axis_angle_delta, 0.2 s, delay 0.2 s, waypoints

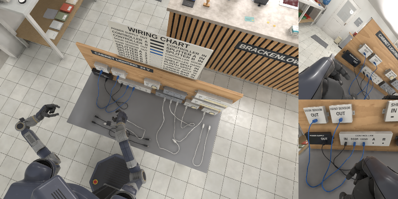R 518 77 118, 9 64 -76, 99 -14 0, 18, tips 15 23 124, 15 70 125, 7 44 74, -10 40 66, -22 39 60. L 401 446 180, 34 -93 -14, -94 -34 0, 19, tips 15 -23 124, 15 -71 125, 7 -43 74, -10 -40 66, -22 -39 59. Base. Camera 312 -255 1402, 30 10 -95, 34 -94 0

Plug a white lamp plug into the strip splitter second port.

right position: 0.0 -0.9 -1.1; rotation: -0.54 -0.83 -0.14 0.3; gripper: 1.9; thumb: -0.1 -0.1 0.0; index: 0.0 -0.1 0.0; middle: 0.0 0.0 0.0; ring: 0.0 0.0 0.1; little: 0.0 0.0 0.0
left position: 0.0 0.0 0.0; rotation: 0.70 0.71 0.06 0.4; gripper: 1.9; thumb: 0.0 0.0 0.0; index: 0.0 -0.1 0.0; middle: 0.0 0.0 0.0; ring: 0.0 0.0 0.0; little: 0.0 0.0 -0.1
base: 0.0 0.0 0.0
